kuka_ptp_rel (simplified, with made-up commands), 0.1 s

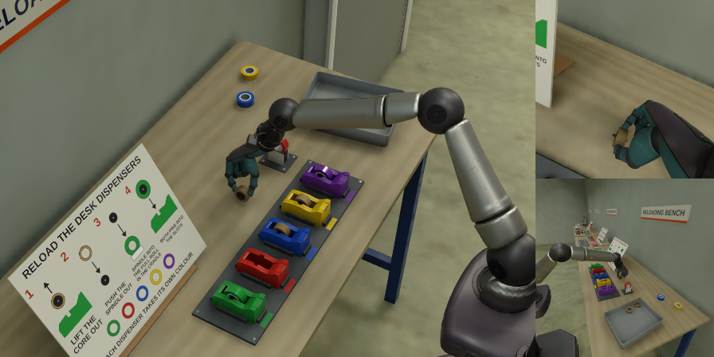R joints 23 50 40 65 -19 46 16, 707 52 42, -20 31 -93, 98 0 -21, 17, tips 15 25 124, 15 70 125, 7 45 63, -10 42 56, -22 41 51. Torso joints 565. Base. Camera -3 1179 1440, 35 -61 -72, -87 -50 0

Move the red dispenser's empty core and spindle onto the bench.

PTP_REL {A1 -0.05, A2 0.16, A3 -0.08, A4 -0.05, A5 -0.02, A6 -0.12, A7 -0.05}
GRIP(1.8)
